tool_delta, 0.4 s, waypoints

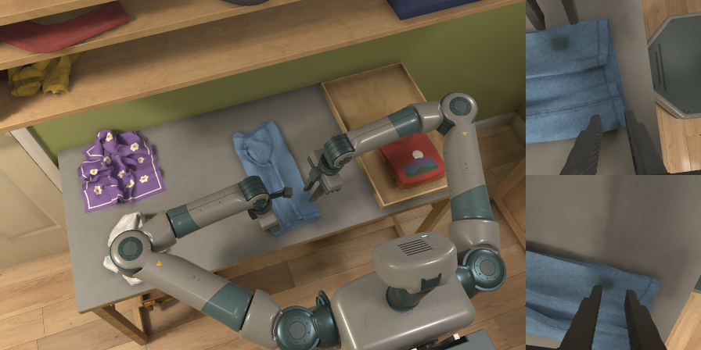R 145 1324 675, -23 97 -3, 40 7 -91, 30. L 26 1338 578, 23 97 7, 34 -1 -94, 31. Base. Camera 2191, -1 87 49, 100 1 0

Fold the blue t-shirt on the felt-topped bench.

R503545513495497509500 L500500500 B500500500
